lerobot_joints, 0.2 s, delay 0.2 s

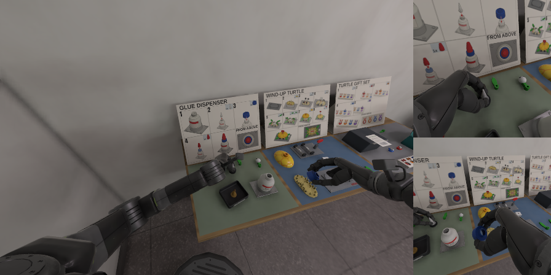R joints 116 86 -123 122 -104 31 -120, 440 -284 157, 7 56 -83, 99 -12 0, 30, tips 15 25 124, 24 70 125, 6 70 125, -10 43 56, -22 42 51. L joints 35 17 -52 105 2 -74 94, 512 -9 31, 23 -52 -82, -91 -41 0, 8, tips 15 -36 125, 23 -58 126, 7 -60 126, -10 -40 62, -21 -39 56. Torso joints 264. Base. Camera 107 17 580, 72 17 -67, 22 -98 -2
{"right_j1.pos": 115.7, "right_j2.pos": 86.2, "right_j3.pos": -123.4, "right_j4.pos": 122.0, "right_j5.pos": -103.5, "right_j6.pos": 31.3, "right_j7.pos": -120.2, "right_grip.pos": 31, "right_thumb_x.pos": 15.0, "right_thumb_y.pos": 25.4, "right_thumb_z.pos": 124.0, "right_index_x.pos": 23.8, "right_index_y.pos": 70.0, "right_index_z.pos": 125.2, "right_middle_x.pos": 6.3, "right_middle_y.pos": 69.9, "right_middle_z.pos": 124.9, "right_ring_x.pos": -9.9, "right_ring_y.pos": 43.3, "right_ring_z.pos": 55.9, "right_little_x.pos": -22.1, "right_little_y.pos": 42.1, "right_little_z.pos": 50.6, "left_j1.pos": 34.9, "left_j2.pos": 16.8, "left_j3.pos": -52.0, "left_j4.pos": 105.3, "left_j5.pos": 2.4, "left_j6.pos": -73.9, "left_j7.pos": 93.7, "left_grip.pos": 8, "left_thumb_x.pos": 15.1, "left_thumb_y.pos": -35.8, "left_thumb_z.pos": 124.6, "left_index_x.pos": 23.5, "left_index_y.pos": -57.9, "left_index_z.pos": 125.5, "left_middle_x.pos": 6.7, "left_middle_y.pos": -59.6, "left_middle_z.pos": 126.5, "left_ring_x.pos": -9.6, "left_ring_y.pos": -40.2, "left_ring_z.pos": 61.5, "left_little_x.pos": -20.9, "left_little_y.pos": -39.3, "left_little_z.pos": 55.6, "t1.pos": 264.4, "forward.pos": 0.0, "left.pos": 0.0, "turn_left.pos": 0.0}

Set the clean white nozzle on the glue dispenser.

{"right_j1.pos": 115.8, "right_j2.pos": 86.2, "right_j3.pos": -123.4, "right_j4.pos": 122.0, "right_j5.pos": -103.5, "right_j6.pos": 31.3, "right_j7.pos": -120.3, "right_grip.pos": 16, "right_thumb_x.pos": 18.3, "right_thumb_y.pos": 54.9, "right_thumb_z.pos": 113.5, "right_index_x.pos": 21.6, "right_index_y.pos": 54.3, "right_index_z.pos": 120.8, "right_middle_x.pos": 6.1, "right_middle_y.pos": 56.6, "right_middle_z.pos": 120.4, "right_ring_x.pos": -10.1, "right_ring_y.pos": 43.1, "right_ring_z.pos": 55.8, "right_little_x.pos": -21.7, "right_little_y.pos": 42.1, "right_little_z.pos": 50.5, "left_j1.pos": 35.2, "left_j2.pos": 16.7, "left_j3.pos": -51.9, "left_j4.pos": 105.5, "left_j5.pos": 2.7, "left_j6.pos": -74.3, "left_j7.pos": 93.5, "left_grip.pos": 0, "left_thumb_x.pos": 16.0, "left_thumb_y.pos": -43.6, "left_thumb_z.pos": 122.8, "left_index_x.pos": 23.5, "left_index_y.pos": -53.9, "left_index_z.pos": 124.5, "left_middle_x.pos": 6.3, "left_middle_y.pos": -52.8, "left_middle_z.pos": 124.2, "left_ring_x.pos": -9.6, "left_ring_y.pos": -41.2, "left_ring_z.pos": 59.5, "left_little_x.pos": -21.0, "left_little_y.pos": -40.6, "left_little_z.pos": 53.1, "t1.pos": 264.4, "forward.pos": 0.0, "left.pos": 0.0, "turn_left.pos": 0.0}
